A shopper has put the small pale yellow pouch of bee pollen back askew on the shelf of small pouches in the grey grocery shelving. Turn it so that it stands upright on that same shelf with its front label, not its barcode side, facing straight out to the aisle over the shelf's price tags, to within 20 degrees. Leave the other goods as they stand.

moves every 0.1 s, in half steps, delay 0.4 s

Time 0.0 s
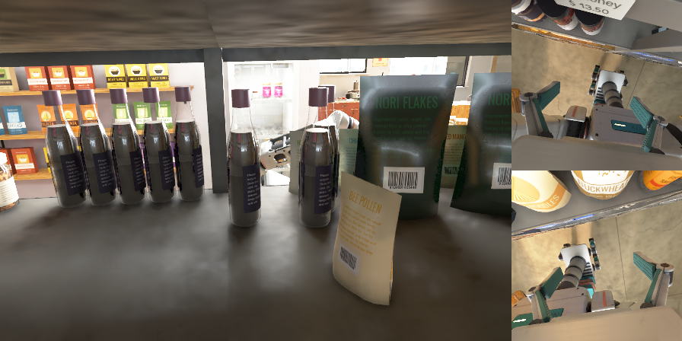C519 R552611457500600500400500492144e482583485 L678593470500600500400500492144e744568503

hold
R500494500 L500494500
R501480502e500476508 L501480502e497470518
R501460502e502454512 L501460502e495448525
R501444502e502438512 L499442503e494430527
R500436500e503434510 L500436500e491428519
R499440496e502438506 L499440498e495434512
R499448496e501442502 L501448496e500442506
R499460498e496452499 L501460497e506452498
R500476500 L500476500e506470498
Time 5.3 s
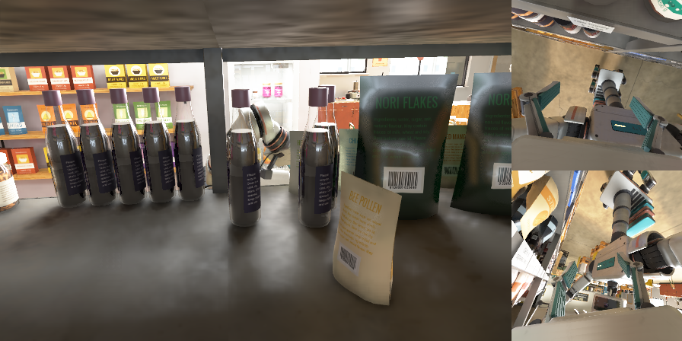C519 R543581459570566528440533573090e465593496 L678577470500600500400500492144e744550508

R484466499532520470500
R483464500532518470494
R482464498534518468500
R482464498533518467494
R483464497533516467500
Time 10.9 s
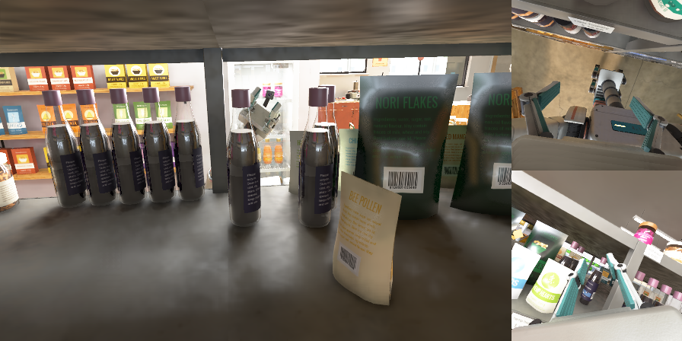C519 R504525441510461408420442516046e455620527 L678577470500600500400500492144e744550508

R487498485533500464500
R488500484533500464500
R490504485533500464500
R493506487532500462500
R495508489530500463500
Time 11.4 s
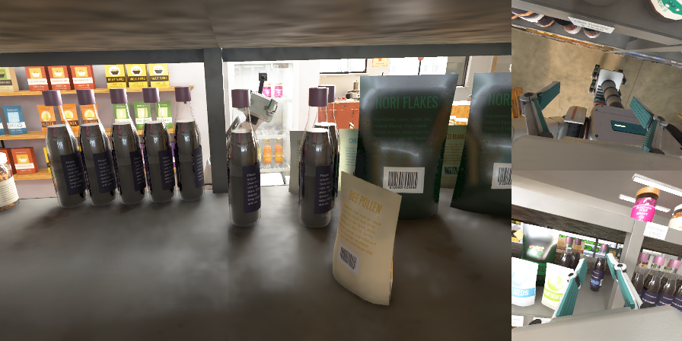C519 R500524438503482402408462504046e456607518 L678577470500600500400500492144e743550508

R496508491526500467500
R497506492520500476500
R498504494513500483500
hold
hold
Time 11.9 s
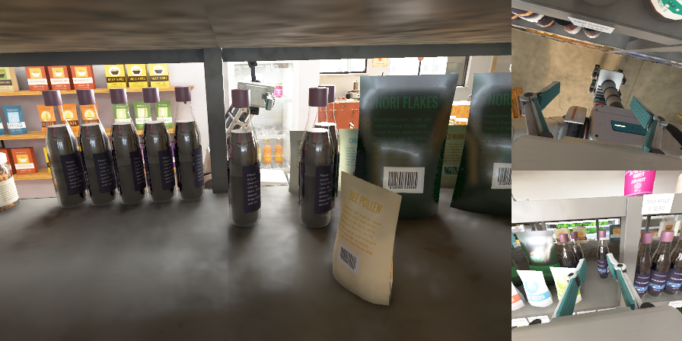C519 R499525436502503400401485498046e459596511 L678577470500600500400500492144e744550508

hold
hold
R502498499501498502500
R500496497506494501500
R501488494511488502500
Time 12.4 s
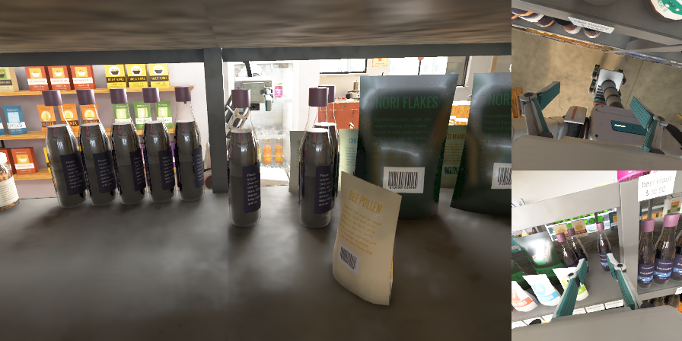C519 R498526434503514401400500497046e461592509 L678577470500600500400500492144e744550508

R502480489518482502500
R502474486524476503500
R504470482530472503500
R504466482531470505500
R504466482530468508500
R504466482529470509500
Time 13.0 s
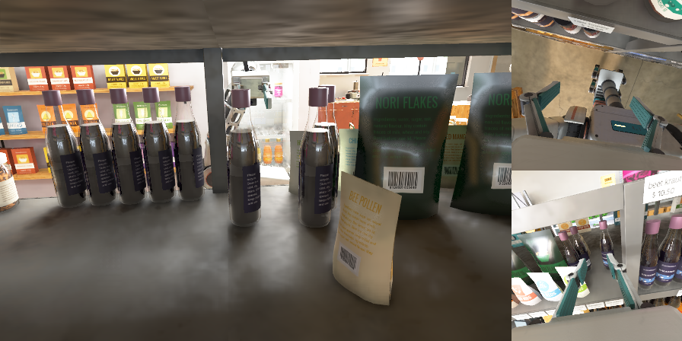C519 R498524433510521403401499490046e462589507 L678577470500600500400500492144e744550508

R504468482529472509500
R503472483524476510500
R502478489517482507500
R500486493511488505500
hold
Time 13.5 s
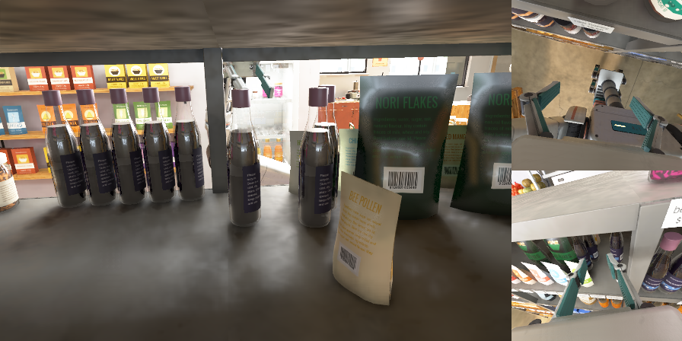C519 R499517429529543414405500468046e471574501 L678577470500600500400500492144e744550508

hold
hold
hold
hold
R500500497497502500500
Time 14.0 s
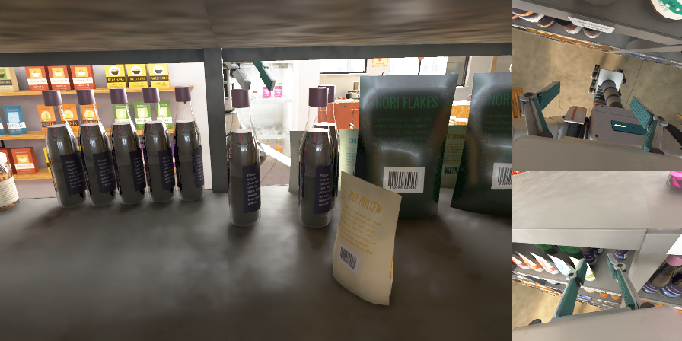C519 R499514428537553423410500457046e481561498 L678577470500600500400500492144e743550508

R501502494496506498500
R502506486489512495500
R503510476483522493500
R502514469477528492500
R502514464471532491500
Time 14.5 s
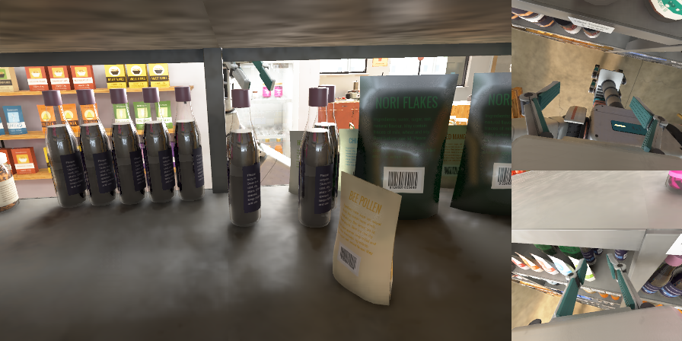C519 R499513427536552423409500458046e481561498 L678577470500600500400500492144e744550508

R501514460469534490500
R501514457468536493500
R500516456467536494500
R498516452466534497500
R494516447467534499500
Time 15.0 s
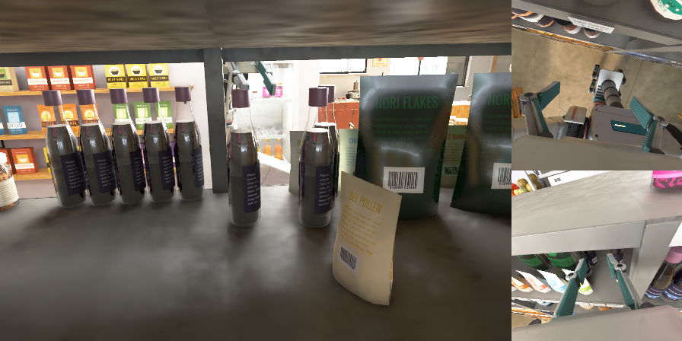C519 R500516422524539411403500474046e474570497 L678577470500600500400500492144e744550508

R490516438468534500500
R489514427471532501500
R487514416476530500500
R484512413481526501500
R482510412487520502500
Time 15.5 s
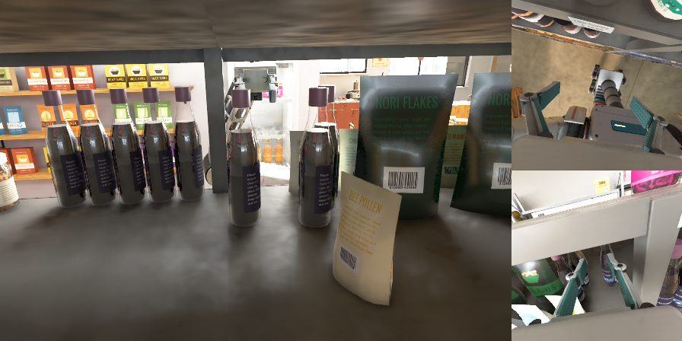C519 R499519412500517401400500500046e468583497 L678577470500600500400500492144e744550508

R482508420491514501500
R483506428494510502500
R488504442496508501500
R490504458
R494502475498502501482
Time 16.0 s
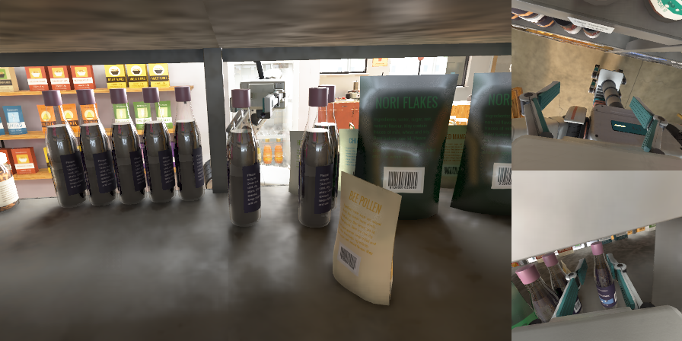C519 R496522395481502402402500519046e468587491 L678577470500600500400500492144e744550508

hold
hold
hold
hold
hold
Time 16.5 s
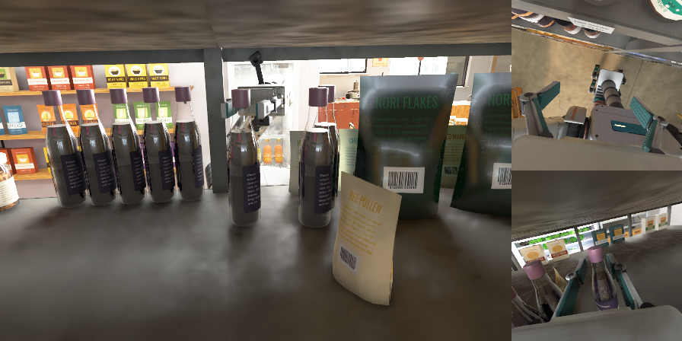C519 R494522385477500403403500523046e471587486 L678577470500600500400500492144e744550508

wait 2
R500498500
R499496498500502500500
R494492492500506500500
R483488480500512500500
R471486469498520501500
R457488457498528501500
R444494456498536501500
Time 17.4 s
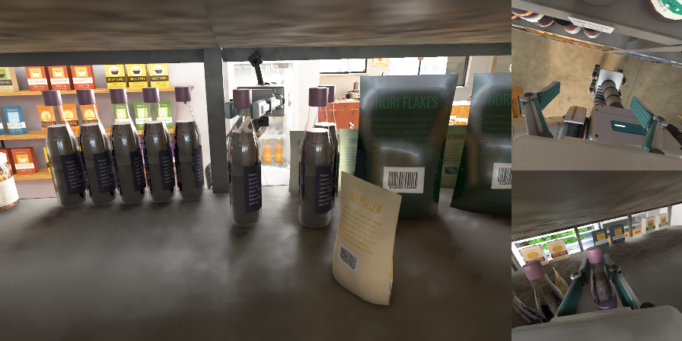C519 R494522384477500403403500523031e471587486 L678577470500600500400500492144e744550508

R437496459500542500500
R430496471499546498500
R426496482499546498500
R424496493498544501500
R424498500498538501500
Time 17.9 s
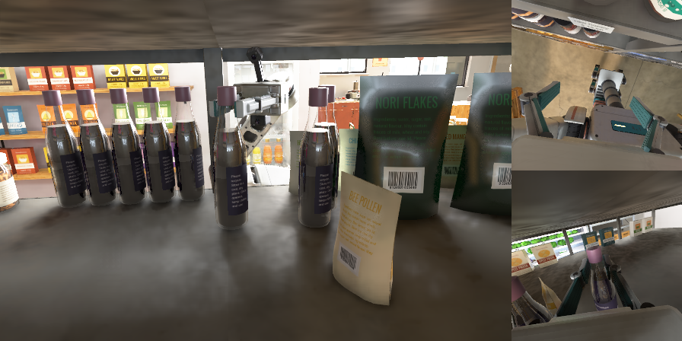C519 R487521378463500407407500537031e476584481 L678577470500600500400500492144e743550508

R434502503498530501500
R449506507
R470508507500510500500
R485508506
R495506503500502500515
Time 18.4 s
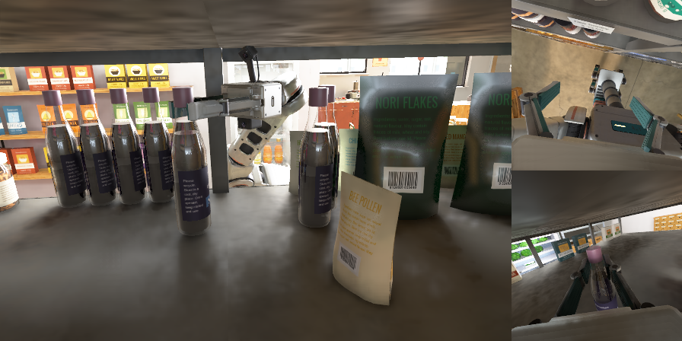C519 R472521373436500423423500564030e483581474 L678577470500600500400500492144e743550508

hold
hold
hold
hold
hold
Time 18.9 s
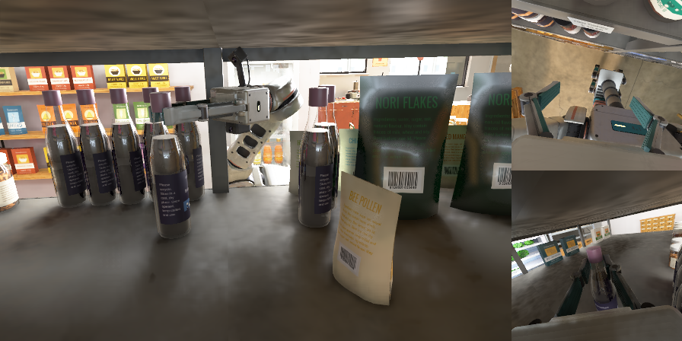C519 R465522374430500429429500570032e483582473 L678577470500600500400500492144e744550508

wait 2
R503500500
R506500505
R519498513500502500500
R533494526
R548492532498500501500
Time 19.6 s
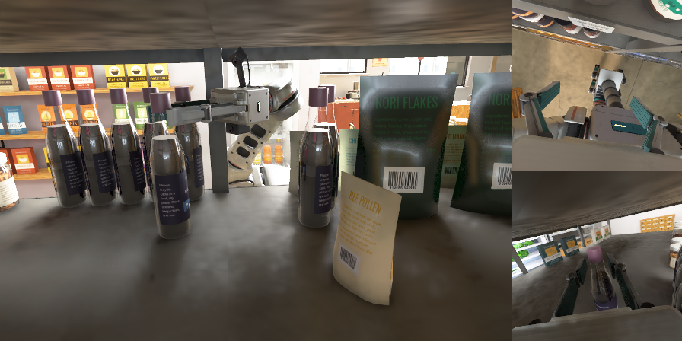C519 R465522374430500429429500570046e483582473 L678577470500600500400500492144e744550508

R560492533498494501500
R563496523500484500500
R563500509500472500500
R556504492502464499500
R548504478502458499500
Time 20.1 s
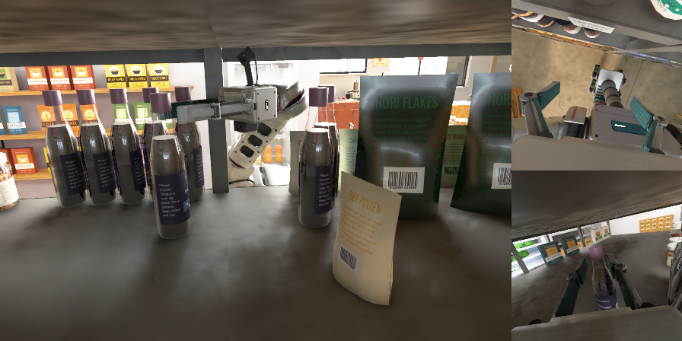C519 R469522378429500429429500571046e483582473 L678577470500600500400500492144e743550508

R544504469502454499500
R543504467500454500500
R544504466500452500500
R547504466500452500500
R548502468500454500500
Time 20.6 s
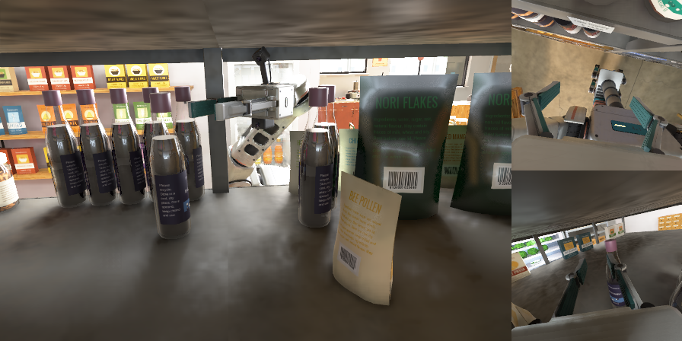C519 R482522379444500417417500556046e480584475 L678577470500600500400500492144e744550508

R550502470500456500500
R546500475500462500500
R535500480500470500500
R523500488497480500500
hold
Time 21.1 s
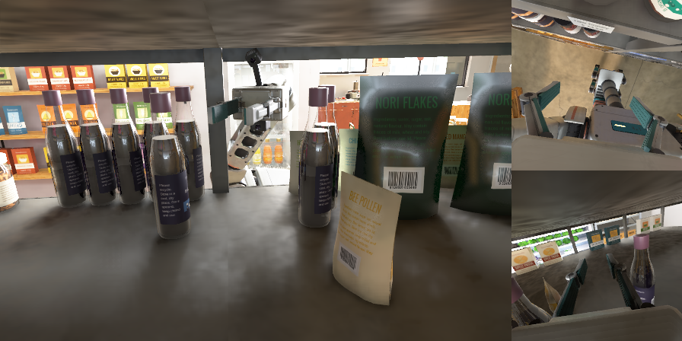C519 R491523372474500404404500526046e476588478 L678577470500600500400500492144e744550508

R505500497500494500500
R502500499
hold
hold
R500500503
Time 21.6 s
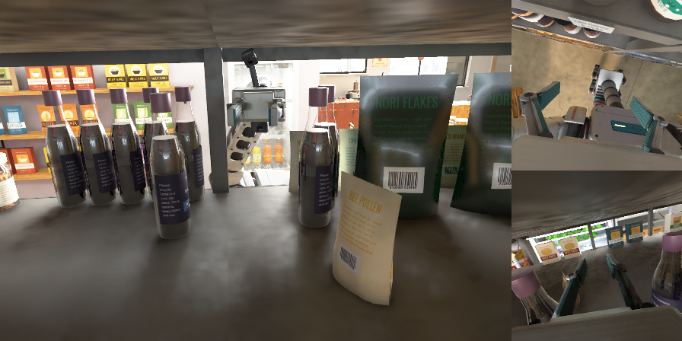C519 R498523368493500400400500507046e476589478 L678577470500600500400500492144e744550508

R503500510
R508498521500498500496
R515496541500494500500
R520496559500488500493
R525496573497484500500
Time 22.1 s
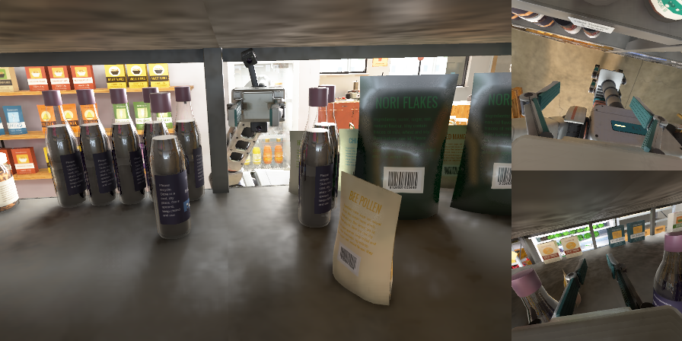C519 R498523368494500400400500506046e476589478 L678577470500600500400500492144e744550508

R531496578497480500500
R538496574499476498500
R545496563500470500500
R549496544500464500500
R547496528500458500500
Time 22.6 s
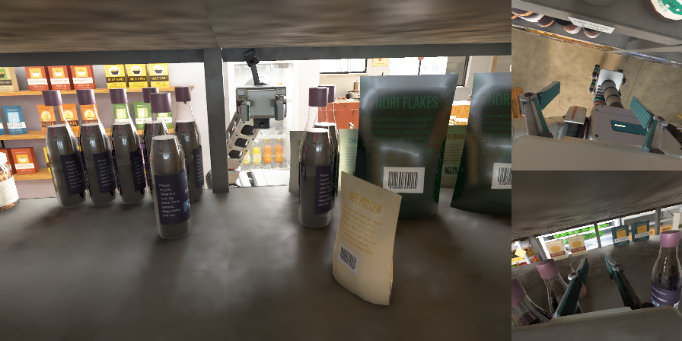C519 R502522378501499400400500499039e472591482 L678577470500600500400500492144e744550508

R541498510501456502500
R537498500501456502500
R533500494503458500500
R530500493502460499500
R523500494502468499500
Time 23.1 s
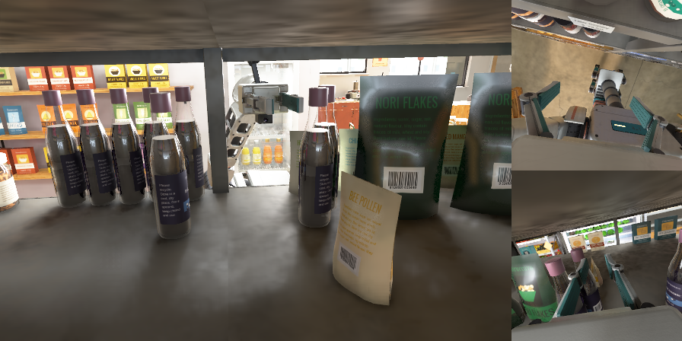C519 R511521389524499403403500476039e468594487 L678577470500600500400500492144e744550508

R517500496500476500500
hold
hold
R502500499500498500500
hold
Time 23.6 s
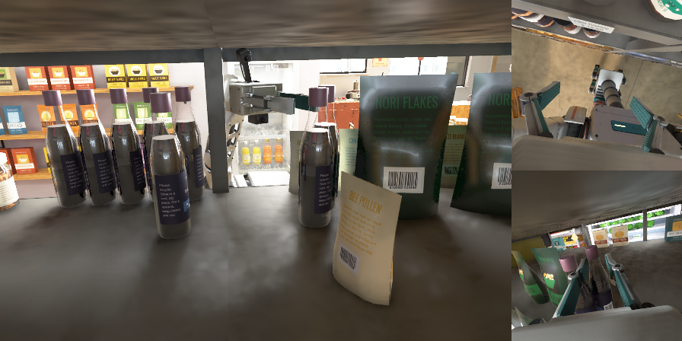C519 R517521388549500413413500451039e470594484 L678577470500600500400500492144e744550508

hold
hold
R502500499
R503500498
R505500494
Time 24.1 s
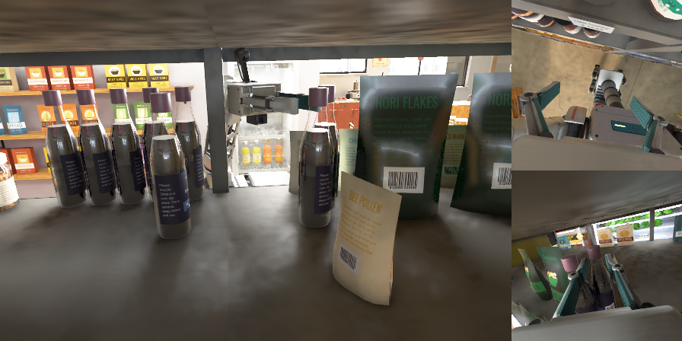C519 R518521388553500415415500447039e471594483 L678577470500600500400500492144e744550508

R509500489
R511500485
R513500481
R513500481
R513500481
R512500482
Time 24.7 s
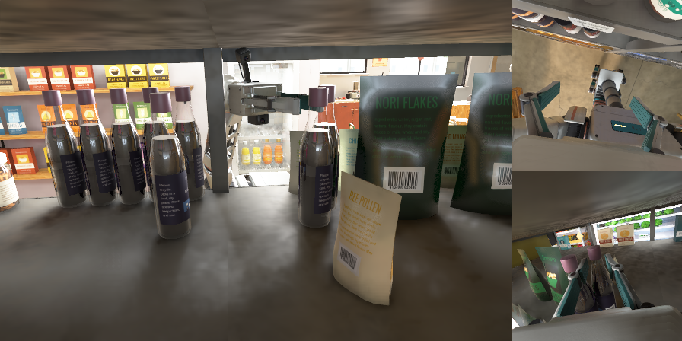C519 R519521387553500415415500447039e471594482 L678577470500600500400500492144e744550508

R508500487
R506500491500500500488
hold
hold
hold
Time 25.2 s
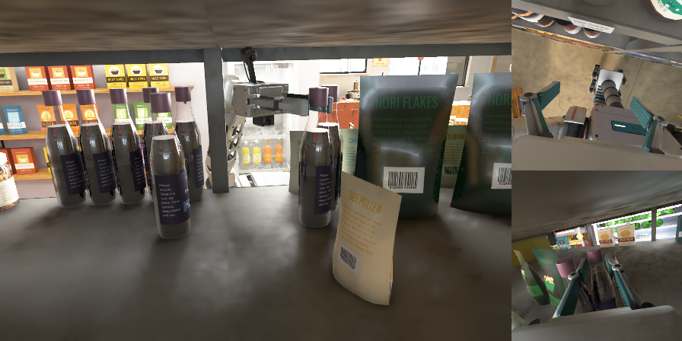C519 R521521383553500415415500447039e473594480 L678577470500600500400500492144e744550508

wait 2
R499498498
R497496500
R494492495500504500500
R486490488500512500500
R477488477499522498500
R465488468499532498500
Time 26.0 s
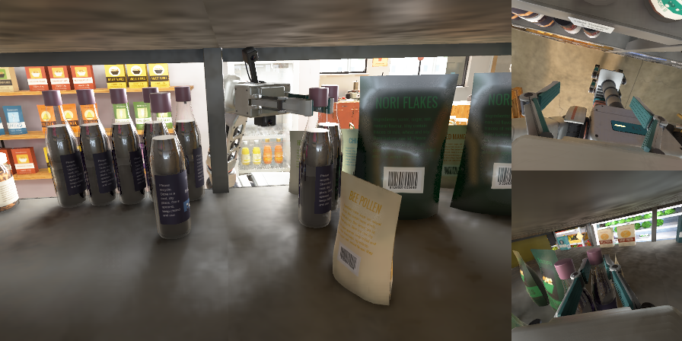C519 R522521382553500415415500447031e474593479 L678577470500600500400500492144e744550508

R454494459499540498500
R445494453500544500500
R436496452498546501500
R431496456497548500500
R427498456499548498500
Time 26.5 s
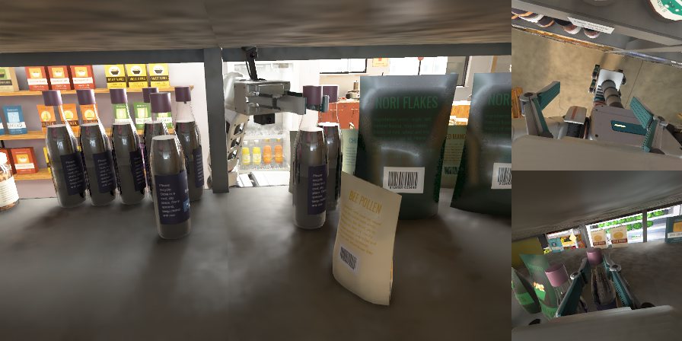C519 R518520378544501410410500456031e474592478 L678577470500600500400500492144e744550508

R423496461499546498500
R419496462500546500500
R418496465500546500500
R418498465500546500500
R418498468499544498500
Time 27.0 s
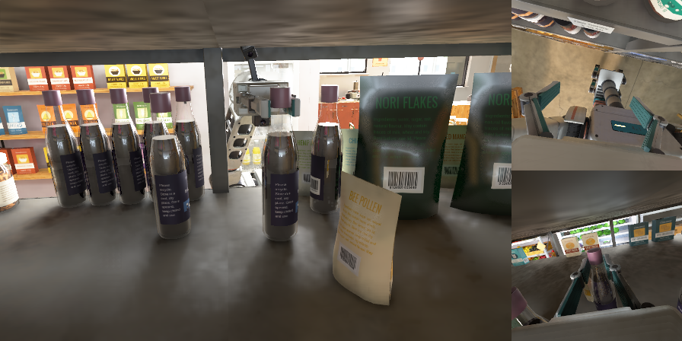C519 R506520369513500401401500487031e477589477 L678577470500600500400500492144e743550508

R420498467497544500500
R421500468497544500500
R430502471500538500500
R447506477500530500500
R465508486500520500500
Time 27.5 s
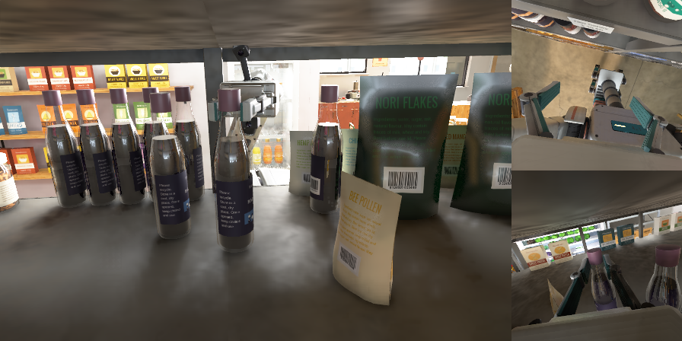C519 R489519361481501402402500519031e481586472 L678577470500600500400500492144e743550508

R481508494
R492506499500506500515
hold
hold
hold
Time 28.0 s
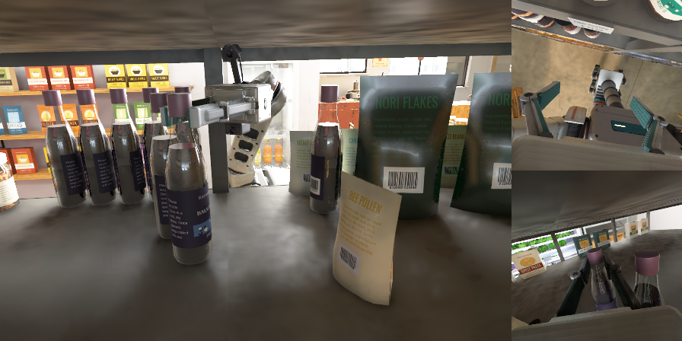C519 R475520355458500409409500542031e487584467 L678577470500600500400500492144e743550508

hold
R499504498
hold
hold
hold
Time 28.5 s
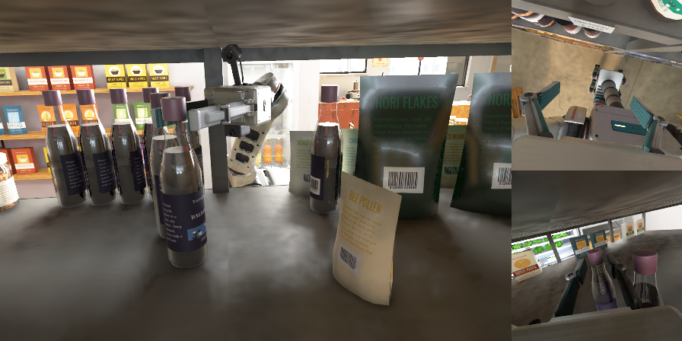C519 R475521355455500410410500545046e487584467 L678577470500600500400500492144e744550508

hold
hold
Re496492508
Re491482519
Re489474525
Re489470530
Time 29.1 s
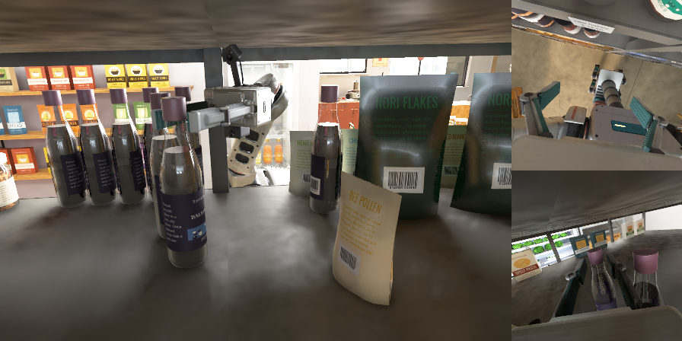C519 R474521355455500410410500545046e487584467 L678577470500600500400500492144e744550508

Re491472529
Re493472527
Re494472526
hold
hold
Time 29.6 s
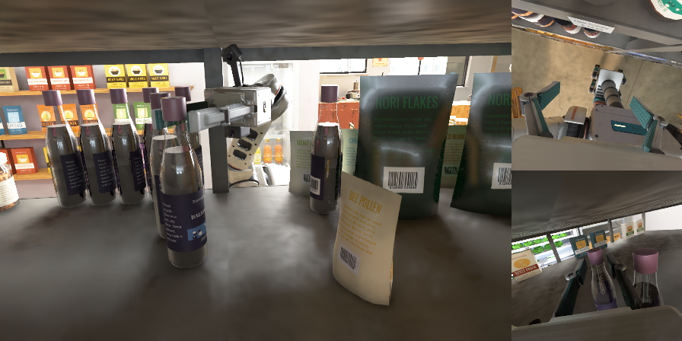C519 R475521355455500411411500545046e486581470 L678577470500600500400500492144e744550508

hold
hold
hold
R501500504
R505500511500498500500
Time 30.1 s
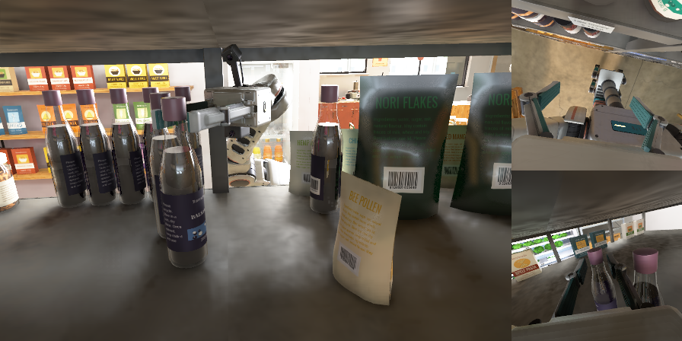C519 R474521355455500410410500545046e485576475 L678577470500600500400500492144e744550508

R513500522502496499500
R525500539503494498500
R540504550505488497500
R557510553508482497500
R568520540512472496500
R577528519515466497500
R580536495517460496500
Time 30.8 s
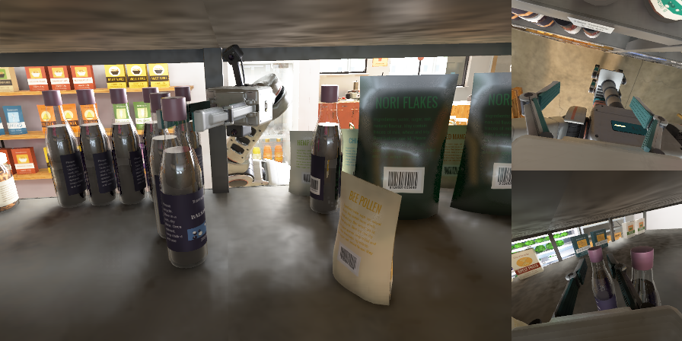C519 R476521357456501410410500544046e483577476 L678577470500600500400500492144e744550508

R580540477517456496500
R577540467517454496500
R575538464516454498500
R575536464516454498500
R576536465516456501500
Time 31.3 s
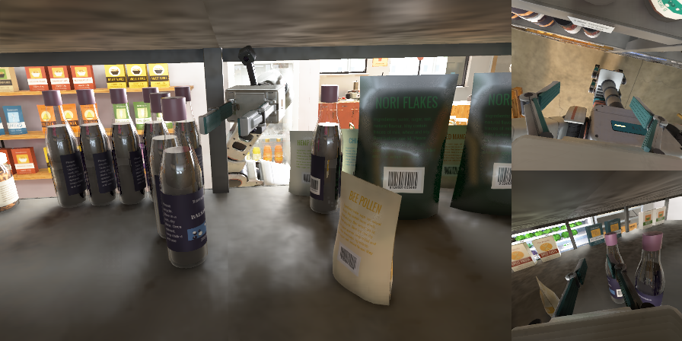C519 R490526365475509404403500525046e478579480 L678577470500600500400500492144e744550508

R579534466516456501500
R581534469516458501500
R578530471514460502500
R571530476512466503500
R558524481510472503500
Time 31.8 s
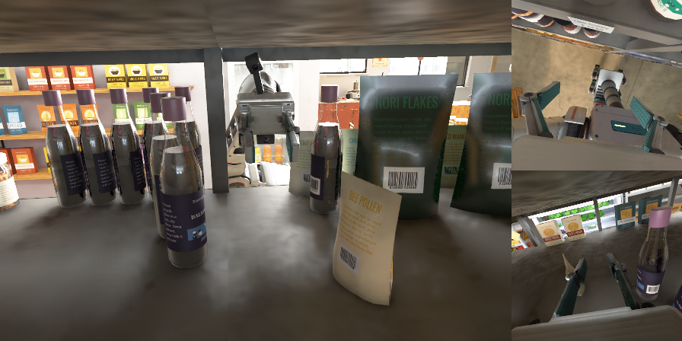C519 R504533358503519402400500497046e481580477 L678577470500600500400500492144e744550508

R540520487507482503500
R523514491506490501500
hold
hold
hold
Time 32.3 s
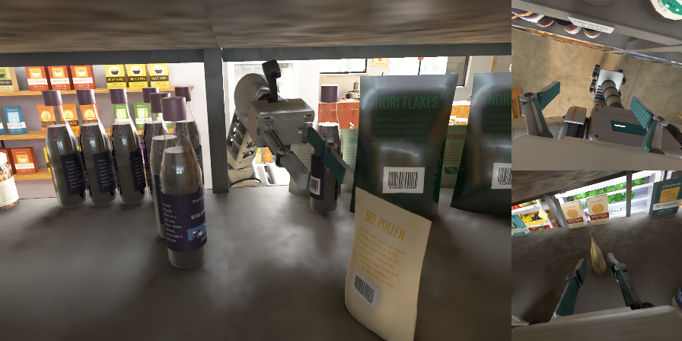C519 R520539352530529409405500469046e488580469 L678577470500600500400500492144e744550508

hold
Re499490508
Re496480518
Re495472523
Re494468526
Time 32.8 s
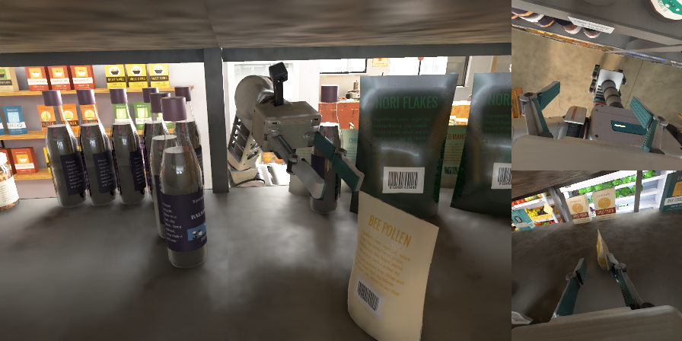C519 R524541351535532412407500463046e490579467 L678577470500600500400500492144e744550508

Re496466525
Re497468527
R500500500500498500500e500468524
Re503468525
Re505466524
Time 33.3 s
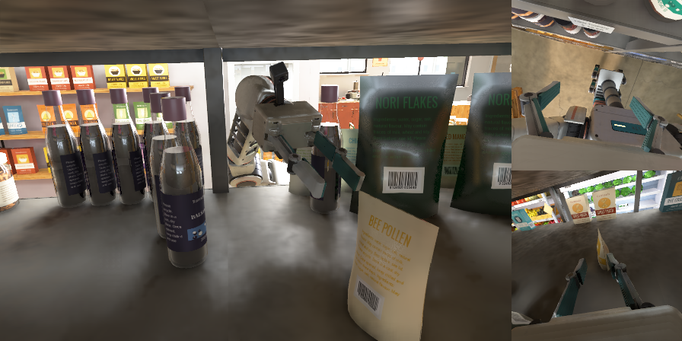C519 R524541351535532412407500463046e489576470 L678577470500600500400500492144e743550508

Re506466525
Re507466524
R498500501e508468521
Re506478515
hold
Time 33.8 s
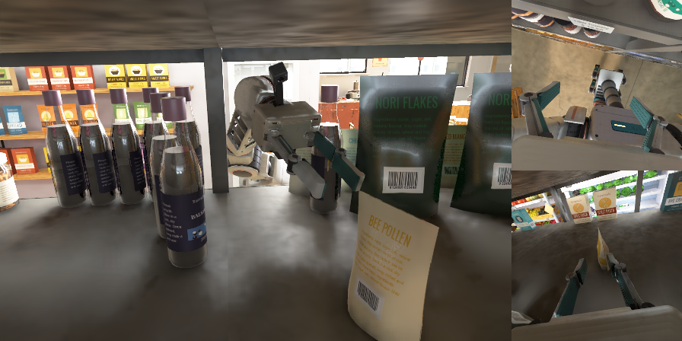C519 R524541351536532412407500462046e489569476 L678577470500600500400500492144e743550508

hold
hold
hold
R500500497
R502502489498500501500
